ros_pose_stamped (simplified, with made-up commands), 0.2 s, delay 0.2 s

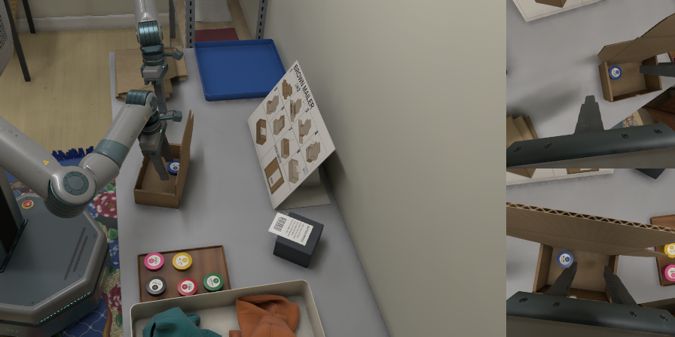R 580 -31 886, 23 0 -97, 1 -100 0, 64. L 523 194 911, 17 -26 -95, -3 -97 26, 0. Base. Camera 837 -1083 2092, 0 67 -74, 99 9 9
right_pose: {position: {x: 0.5796, y: -0.0313, z: 0.8855}, orientation: {x: -0.993, y: -0.005, z: -0.116, w: 0.002}}
right_gripper: {position: 0.0644}
left_pose: {position: {x: 0.5228, y: 0.1937, z: 0.9110}, orientation: {x: 0.987, y: -0.001, z: 0.089, w: 0.131}}
left_gripper: {position: 0.0000}
base: {forward: 0.0000, left: 0.0000, turn_left: 0.000}

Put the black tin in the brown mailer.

right_pose: {position: {x: 0.5657, y: -0.1450, z: 0.8871}, orientation: {x: -0.993, y: -0.005, z: -0.114, w: 0.001}}
left_pose: {position: {x: 0.5227, y: 0.1941, z: 0.9108}, orientation: {x: 0.988, y: -0.001, z: 0.089, w: 0.130}}
base: {forward: 0.0000, left: 0.0001, turn_left: 0.000}
